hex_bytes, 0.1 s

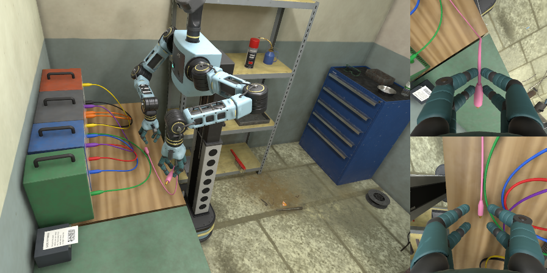R -177 952 1207, -1 100 1, -90 -1 -44, 29, tips 19 -23 131, 19 23 131, -19 23 131, -19 -23 131. L -29 757 785, 0 100 0, 98 0 -20, 2, tips 19 10 129, 19 -8 130, -19 -13 131, -19 14 132. Base. Camera 1916, 8 60 80, 99 -13 0

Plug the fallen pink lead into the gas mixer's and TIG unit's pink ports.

7FF80281C800800800BD8800800800800800800800800800800800800800800800800800800FFF800800800800800800800800800800800800800800800
